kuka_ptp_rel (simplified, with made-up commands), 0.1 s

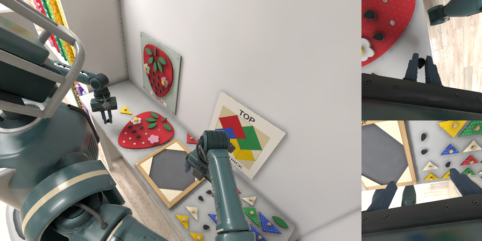R joints 94 71 -87 123 -85 95 -132, 369 -288 169, 1 0 -100, 8 -100 0, 110. L joints 52 78 -66 135 83 -81 -59, 286 259 60, -7 -15 -99, -91 42 0, 15. Torso joints 383. Base. Camera 79 -434 742, 52 49 -70, 75 -66 9

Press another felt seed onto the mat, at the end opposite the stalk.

R: PTP_REL {A1 0.20, A2 -0.05, A3 0.13, A4 -0.06, A5 0.23, A6 0.23, A7 0.01}
L: PTP_REL {A1 3.08, A2 -3.22, A3 -2.34, A4 -0.31, A5 0.53, A6 -1.91, A7 -3.21}
L: GRIP(12.5)
SET_torso({t1 -1.8})
